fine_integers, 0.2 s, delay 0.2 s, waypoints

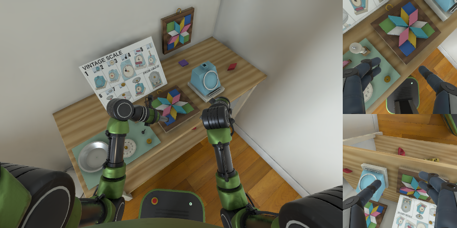R 518 -151 976, 42 7 -91, -73 62 -29, 80, tips 0 -49 145, 12 48 146, -12 47 146. L 463 104 961, 40 -12 -91, -13 -99 7, 80, tips 0 49 145, 12 -48 146, -12 -48 147. Base. Camera 100 5 1621, 51 4 -86, 7 -100 0
51759,-15108,97551,-11947,24417,-1762,7965,0,-4911,14542,1151,4782,14639,-1152,4747,14648,46316,10430,96116,29701,-1705,6324,8025,0,4927,14546,1151,-4813,14633,-1152,-4803,14672,0,0,0

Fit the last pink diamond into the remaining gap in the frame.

47439,-15797,101037,-11935,24395,-1775,7976,0,-4934,14527,1151,4817,14662,-1152,4815,14661,46380,10433,96071,29704,-1702,6325,7917,0,4871,14569,1152,-4804,14641,-1151,-4781,14662,-45,22,1
